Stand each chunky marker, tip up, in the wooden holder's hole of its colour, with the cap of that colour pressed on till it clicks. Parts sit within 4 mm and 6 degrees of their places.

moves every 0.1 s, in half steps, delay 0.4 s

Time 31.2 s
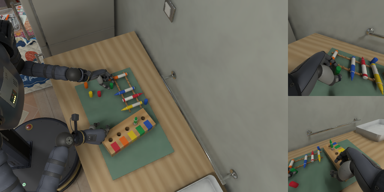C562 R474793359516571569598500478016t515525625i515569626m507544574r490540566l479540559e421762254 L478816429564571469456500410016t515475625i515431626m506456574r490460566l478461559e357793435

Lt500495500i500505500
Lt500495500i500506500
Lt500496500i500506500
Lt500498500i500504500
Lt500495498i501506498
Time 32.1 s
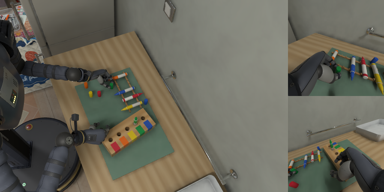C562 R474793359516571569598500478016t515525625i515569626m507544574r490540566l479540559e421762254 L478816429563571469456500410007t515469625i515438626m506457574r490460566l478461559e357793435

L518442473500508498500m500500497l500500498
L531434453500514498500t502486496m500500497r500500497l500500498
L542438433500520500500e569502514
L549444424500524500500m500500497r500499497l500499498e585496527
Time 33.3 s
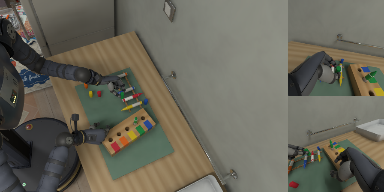C562 R474793359516571569598500478016t515525625i515569626m507544574r490540566l479540559e421762254 L495791400552571452432500426005t515467624i515439625m507456565r490459558l478459552e388791438

L539468439498520500500e572448509
L528486459498514500500e546462509
L517502477e523480506
L506506489500502498500
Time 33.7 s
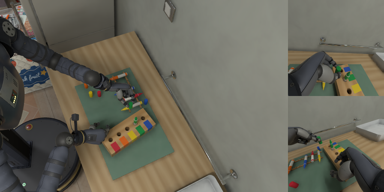C562 R474793359516571569598500478016t515525625i515569626m507544574r490540566l479540559e421762254 L507780382543571444420500440005t515467624i515439625m507456563r490458556l478458551e410783440

hold
hold
hold
L500514502
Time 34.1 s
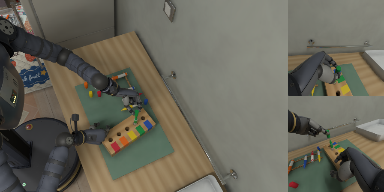C562 R474793359516571569598500478016t515525625i515569626m507544574r490540566l479540559e421762254 L513776372536571439414500448006t515467624i515439625m507455562r490457556l478458551e421774441

L501526504502500500500
L500536502
L500540500
L500538500
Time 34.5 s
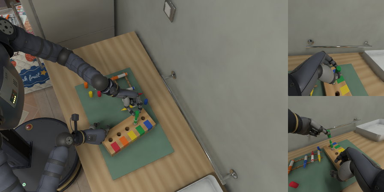C562 R474793359516571569598500478016t515525625i515569626m507544574r490540566l479540559e421762254 L513777371537571439414501449006t515467624i515439625m507455562r490457556l478458551e421774441

L500528500
L500516500
hold
hold
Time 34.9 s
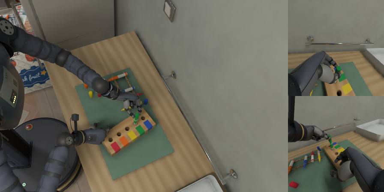C562 R474793359516571569598500478016t515525625i515569626m507544574r490540566l479540559e421762254 L513785372537571440414501449006t515467624i515439625m507455562r490457556l478458551e418776441

hold
R531488479493492505500 L500500500502500502500t500493498i501507498
R564476458483484511500 Lt499500500i500501500
R584468442483480511500 Lt500502500i500499500
R589466436485476510500 Lt500503500i500497500
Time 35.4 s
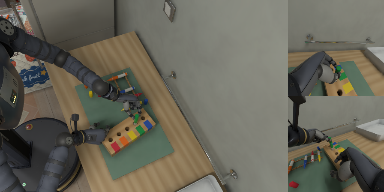C562 R474793359516571569598500478016t515525625i515569626m507544574r490540566l479540559e421762254 L513788372537571440414501449006t516467624i515439625m507455562r490457556l478458551e417778441

R589468432493474507500 Lt500503500i499496500
R583472432502472502500 L498498502500502500500t500505500i500494500m500500502r500501502l500501501
R572478440510474498500 L492484513508506499500m500501507r501503503l501503503
R561484448514476496500 L486468526516512496500m500501505r500501505l501502505e506480541
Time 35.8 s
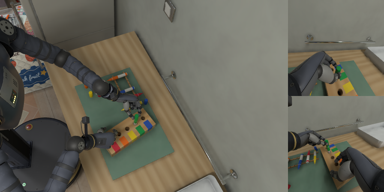C562 R485789351505577563599504487016t515525625i515569626m507544574r490540566l479540559e427750249 L513788372536572441414501449008t515469624i515438626m507455562r490457556l478458551e417777441

R550490458515480494500 L485468531521520493500m500500506r500501504e508472553
R537492468513484494500e497516505 L488484528535528489500m500500502r500499505l500500502e510468553
R523496478512488496500 L490498524547536487500m500500502r500501505l500500502
R508498489 L491506520548538486500m500500502
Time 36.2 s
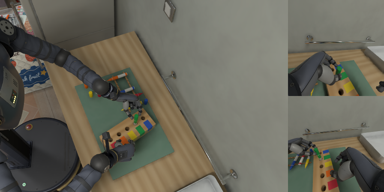C562 R503783337491577563600506508016t515525625i515569626m507544574r490540566l479540559e430736244 L512787373535573442413503450015t515474624i515432626m507456565r490458557l478460552e418777442

L493510517548540486500r500500502
R498500502 L493512517550540486500m499500502r500500501l501500502
L493516517550538486500m499500502
L492520515548538486500m500500502
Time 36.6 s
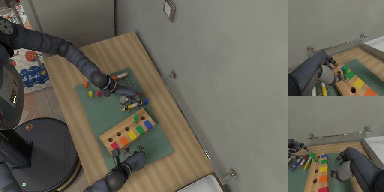C562 R512781329485571569598501520016t515525625i515569626m507544574r490540566l479540559e430738245 L509783380531584455406520472017t515475624i515431626m507456570r490459563l478461556e420770454

L490522516548538486500m500500502l500500501e511462529
L490526516550538486500
L491530518550538486500
L491534518548538486500
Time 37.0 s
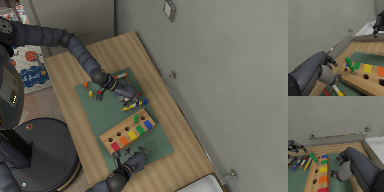C562 R512781329485571569598500521016t515525625i515569626m507544574r490540566l479540559e430738245 L508786384531593481406534511017t515475624i515431626m506456572r490460566l479461558e422762461

L489536518548540486500
L489538518548540486500
L491540518547538487500
L493542517543534487500
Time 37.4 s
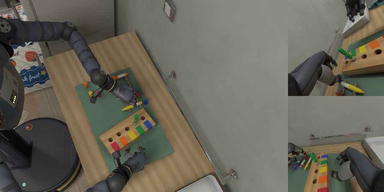C562 R512781329485571569598500521016t515525625i515569626m507544574r490540566l479540559e430738245 L506792389539592507419531550017t515475624i515431626m506456574r490460566l479461559e424755467

L497538519537528488500e505486505
L500534514523518492500e504492501
L503526508512510496500
L500514502
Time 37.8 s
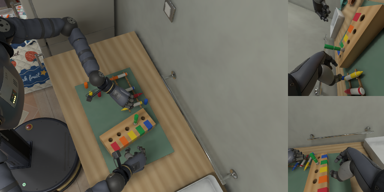C562 R512781329485571569598500521016t515525625i515569626m507544574r490540566l479540559e430738245 L504799393552582523439517577017t515475624i515431626m506456574r490460566l479461559e425750470

hold
hold
L509518505
L515536508
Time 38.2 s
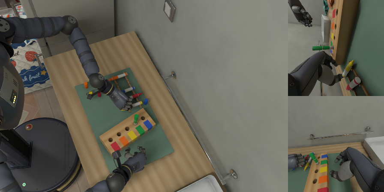C562 R512781329485571569598500521016t515525625i515569626m507544574r490540566l479540559e430738245 L505807397563571531455501589017t515475624i515431626m506456574r490460566l479461559e426749470

L515540508
L513536506500500500500
L511528506
L507520505
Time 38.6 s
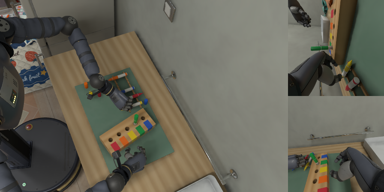C562 R512781329485571569598500521016t515525625i515569626m507544574r490540566l479540559e430738245 L505809397563571531455500589017t515475624i515431626m506456574r490460566l479461559e425750469

L504510501
L502504500
hold
hold
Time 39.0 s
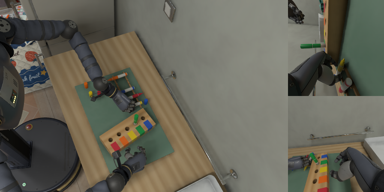C562 R512781329485571569598500521016t515525625i515569626m507544574r490540566l479540559e430738245 L509817399563571531455500589017t515475624i515431626m506456574r490460566l479461559e425754467

Lt500496500i500505500
L500498500502500498500t500495500i500506500
Lt500495500i500506500
Lt499496500i500507500
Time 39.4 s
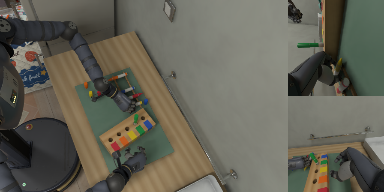C562 R512781329485571569598500521016t515525625i515569626m507544574r490540566l479540559e430738245 L509819399563571531455500589017t515475624i515431626m506456574r490460566l479461559e425754466

Lt499496500i500506500
Lt500496500i501507500
Lt501497499i501505498
Lt501491497i501510496m500500498r500500498l500500499
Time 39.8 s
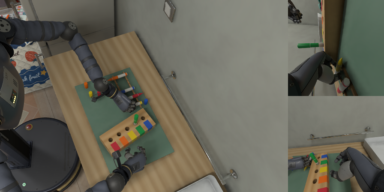C562 R512781329485571569598500521016t515525625i515569626m507544574r490540566l479540559e430738245 L509819399564570532455500589010t515471624i516436626m506456574r490460566l479461559e425755466

Lt502486495i502514494m500500497r500500497l501500497
L498494500t501485495
L495462495494494501500t501485495i502514495m500500497r500500497l501499497
L492428487486488504500m500500497r500500497l501499498
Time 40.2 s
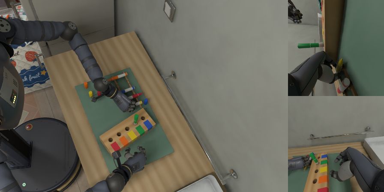C562 R512781329485571569598500521016t515525625i515569626m507544574r490540566l479540559e430738245 L509819399564570532455500589006t515470625i516440626m506456574r490460566l479461559e425755466

L484418474474476504500m500500497l500500498e502486510
L474424462462464504500t502486496m500500497r500500497l500500498
L469436454456460505500
L469448454455458507500m500500497r500499497l500499498
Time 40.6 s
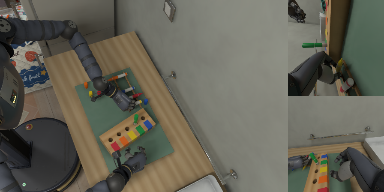C562 R512781329485571569598500521016t515525625i515569626m507544574r490540566l479540559e430738245 L508813398562572531453503588005t515468624i516441625m506456570r490460562l479460556e425754467

L471454456454458505500
L471456458456458505500m500500497l500499498
L476460461456458505500m500500497r499499498e496540458
L480464463456458503500e495538454
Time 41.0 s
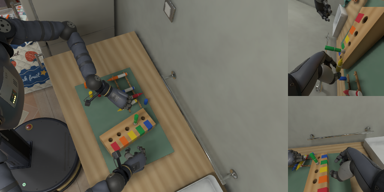C562 R512781329485571569598500521016t515525625i515569626m507544574r490540566l479540559e430738245 L502798389552582524431523569005t515468624i516441625m506456567r490460559l479460553e424755467

L487470466456458503500e492542449
L491478469456458503500m500499499r500498499l500499500e489542443
L498484472454460501500e485540442
L502488473454460501500e483538442
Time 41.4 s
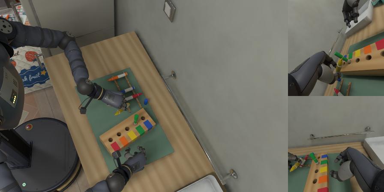C562 R512781329485571569598500521016t515525625i515569626m507544574r490540566l479540559e430738245 L496789380543590509413538532005t515468624i516441625m506456564r490459557l478459551e422765459

L506496477456458501500e483534440
L511500480456458501500e482530438
L516504483456458501500e481528440
L518510485456458501500e480524438
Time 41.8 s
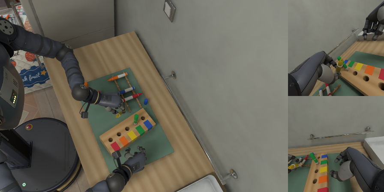C562 R512781329485571569598500521016t515525625i515569626m507544574r490540566l479540559e430738245 L495784372541590489409540489006t515468624i516441625m506455563r490457556l478458551e419774447

L518512485455458499500e480520438
L518512485455458499500e480516438
L518518485460462500500e488510449
L514524488465468499500e502498473
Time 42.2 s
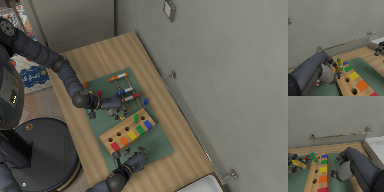C562 R512781329485571569598500521016t515525625i515569626m507544574r490540566l479540559e430738245 L498784368546584473419528448006t515468624i516441625m506455562r490457556l478458551e415781433

L509530493478480499500e510494500
L506530497490490500500e512492512
L502518500496496501500e510496511
L500506500
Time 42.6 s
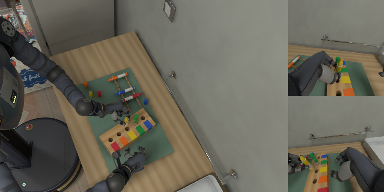C562 R512781329485571569598500521016t515525625i515569626m507544574r490540566l479540559e430738245 L502788364556574462439506421006t515468624i516441625m506455562r490457556l478458551e411784421

hold
hold
L498508502
L499520504500500502500
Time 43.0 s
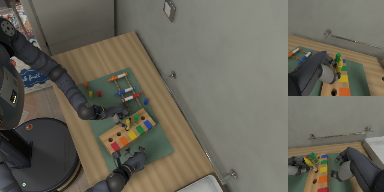C562 R512781329485571569598500521016t515525625i515569626m507544574r490540566l479540559e430738245 L503792363559570461445500416006t515468624i516441625m506455562r490457556l478458551e413783421

L500524502
L500520502
L500512500
hold
hold
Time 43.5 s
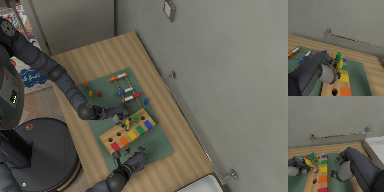C562 R512781329485571569598500521016t515525625i515569626m507544574r490540566l479540559e430738245 L503795363559571461445500417006t515468624i516441625m506455562r490457556l478458551e413784422

hold
L500516500
L500532500
L498534500
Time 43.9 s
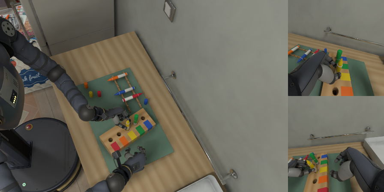C562 R512781329485571569598500521016t515525625i515569626m507544574r490540566l479540559e430738245 L503798363559571461445500417006t515468624i516441625m506455562r490457556l478458551e412784422

L498528500
L498516500e501498504
hold
L500500502
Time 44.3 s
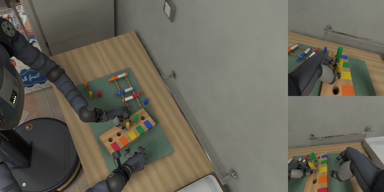C562 R512781329485571569598500521016t515525625i515569626m507544574r490540566l479540559e430738245 L503801363559571461445500417006t515468624i516441625m506455562r490457556l478458551e411785422

hold
L500500500
hold
L500500500502500502500t501492498i501507498
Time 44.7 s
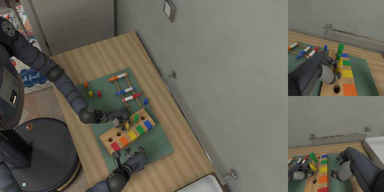C562 R512781329485571569598500521016t515525625i515569626m507544574r490540566l479540559e430738245 L503805363559571461445500417006t515468624i516441625m506455562r490457556l478458551e410785422

Lt501500500i500501500
Lt500502500i500499500
Lt500503500i500497500
R486504516500502500500 Lt500503500i500496500
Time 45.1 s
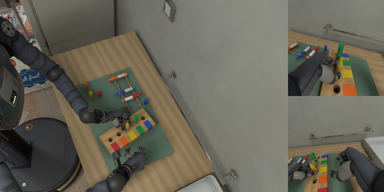C562 R512781329485571569598500521016t515525625i515569626m507544574r490540566l479540559e430738245 L503805363558571461445500417006t515469624i516441625m506455562r490457556l478458551e410785422

R462512544500506500500 Lt499506500i499492500m500500502r500501502l500501501
R445518565500510498500 L493490509502504502500t499503500m500503504r500504504l501502505
R438520572500512498500 L480470527508510501500t500502500m500501505r500501505l500501503
R433522577500512500500e486556516 L472462543516518500500m500501507r500501503l501501505
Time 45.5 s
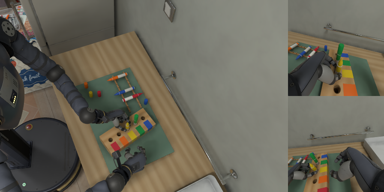C562 R512781329485571569598500520016t515525625i515569626m507544574r490540566l479540559e430738245 L503805363558572462445500417010t516471624i516439626m506455562r490457556l478458551e411785422

R430522584500514502500e482582529 L474474555527530502500m500500506r500499504l501501504
R430524586500516500500 L482486564535540505500m500499504
R431524588500516498500 L486494567539544506500m500500502r500499503l500501502e506466604
R429526588500516500500 L486498565541546506500m500500502r500500502e506458602
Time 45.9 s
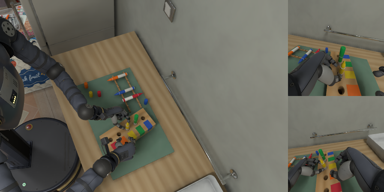C562 R500786343491571570599500513016t515525625i515569626m507544574r490540566l479540559e429739245 L500801367556574462441504420016t515475624i515431626m506457567r490459560l478460555e410785426

R426524586500516500500 L486500563541546504500l500500501e501454597
R426524586500514498500 L487502563541546504500m500500502r500501501e498450589
R427524588500514498500 L487502563541544502500r500501501e495446584
R427526588500514500500 L486502563540544500500e492442578
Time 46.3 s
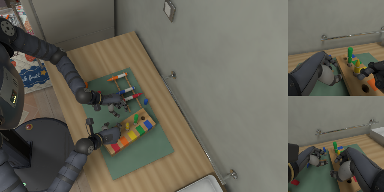C562 R484791363498571571600500502016t515525625i515569626m507544574r490540566l479540559e425758253 L496799381543585469419520444017t515475624i515431626m507456572r490458564l479461559e410780446

R427526588500514500500 L483504561540544500500
R427526588500514500500 L483504561542542497500
R434526581500514500500e452542593 L483506561542542495500
R448524569500510498500e467526576 L483508561541542494500
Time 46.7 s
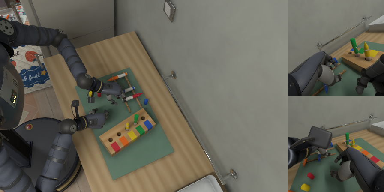C562 R468796382507571571600500491016t515525625i515569626m507544574r490540566l479540559e419778271 L492799396533593485406530483017t515475624i515431626m507457574r490459565l478461559e410770466

R469524547500506498500e487512549 L485508559543542491500
R484522529500504500500e498504527 L483510559543542491500
R496512513 L483510561541542492500
L483510561541542490500
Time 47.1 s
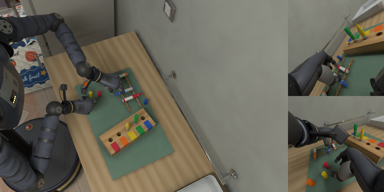C562 R453802400514570570598500480016t515525625i515569626m507544574r490540566l479540559e408790293 L488801411534594505408532525017t515475624i515431626m507457574r490460566l478461559e406757480

L481510562543542489500
L483512561541542490500
L487514557537538490500
L489516548531532493500
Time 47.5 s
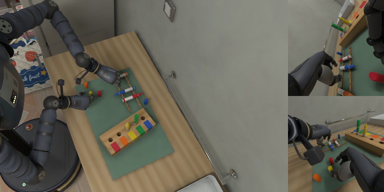C562 R450806406516571569597500478016t515525625i515569626m507544574r490540566l479540559e406792301 L485803425545587522425523561017t515475624i515431626m507457574r490460566l478461559e399746490

L495520533522522497500
L501520520512512498500
L504512510
hold
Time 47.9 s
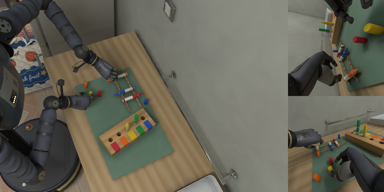C562 R450806406516570569598500478016t515525625i515569626m507544574r490540566l479540559e406792301 L482805438560574531448506585017t515475624i515431626m507457574r490460566l478461559e392737496

hold
hold
hold
R502516510
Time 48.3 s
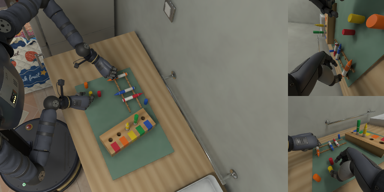C562 R450806406516570569598500478016t515525625i515569626m507544574r490540566l479540559e406792301 L482808442563571531456500590017t515475624i515431626m507457574r490460566l478461559e391735497

R505534521
R506538523
R503532522
R502526516
R502518512
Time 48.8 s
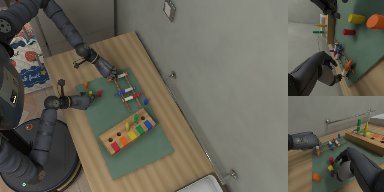C562 R451808407516571569598500478016t515525625i515569626m507544574r490540566l479540559e406792301 L482808442563571531455500590017t515475624i515431626m507457574r490460566l478461559e391736497

R501510506
hold
hold
hold
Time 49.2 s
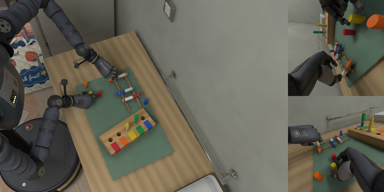C562 R452814412516570569598500478016t515525625i515569626m507544574r490540566l479540559e405793305 L482808442563571531455500590017t515475624i515431626m507457574r490460566l478461559e391736497

Rt500506500i500494500 L507518503
R502500500502500500500 L513536506
R502500500t500506500i500494500 L515542508
Rt500505500i501494500 L515538508
Rt500503500i500496500 L513528506
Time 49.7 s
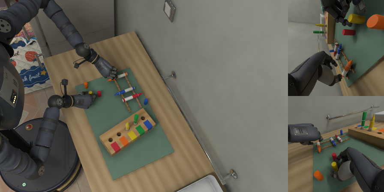C562 R452816412516570569598500478016t515525625i515569626m507544574r490540566l479540559e405793306 L482808442563571531455500590017t515475624i515431626m507457574r490460566l478461559e391736497

Rt501505498i501494498r500500499 L507520503
Rt501511496i502489496m500500497r500500497l500500498 L504510501
Rt501515495i502486495
Rm500500497r500500497l500500497 L500500500
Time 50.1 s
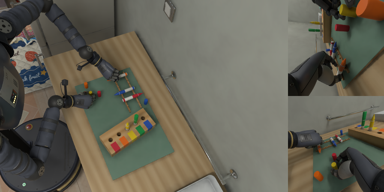C562 R452816412516570570598500478008t515531625i515563626m507544574r490540566l479540559e405793306 L486816443563571531455500590017t515475624i515431626m507457574r490460566l478461559e393741495

R502494498t501515496m500500497r500500497
R510468488498502500500m500500497l501501498e517494493
R525440476498504500500m500500497r500500497l501501498e529492489
R546434456498506500500e531490477
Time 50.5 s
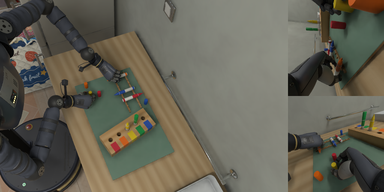C562 R452816412516570570598500478006t515532624i516561625m507544572r490540564l479540558e405793306 L487819444563571531456500590017t515475624i515431626m507457574r490460566l478461559e394743494

R561438440500508500500i502486495m500500497r500500497l500500498e535486464
R568444431500508500500
R572448428500508500500m500500497r499501498l500500498
R572450428500510500500
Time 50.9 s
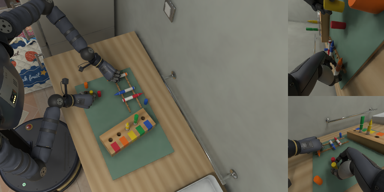C562 R455809410517570569597500476005t515532624i515561625m507544568r491540561l479540555e408792304 L487819444563571531455500590017t515475624i515431626m507457574r490460566l478461559e393743494

R572450430500510500500m500501497r499501499l500501498e538474458
R572450430500510500500e542470457
R572450428500510500500r500501499l500501499e536470458
R570450428500508500500e532470461
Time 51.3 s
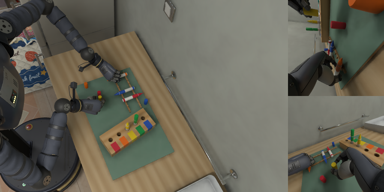C562 R467798397520571568596500471005t515532624i515561625m507544566r491540558l479540553e415788296 L487819444563571531455500590017t515475624i515431626m507457574r490460566l478461559e393743494

R570452430500508498500e531468463 Le504494501
R565458437500510498500r500502499e525468468
R558468444500508500500
R540486459500506500500
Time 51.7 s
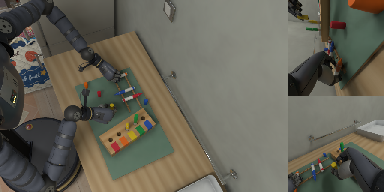C562 R486785379526571566593500463006t515532624i515561625m507545563r490541557l478542551e423782286 L487819444563571531455500590017t515475624i515431626m507457574r490460566l478461559e393743494

R523504476
R509506491
R502502498
hold
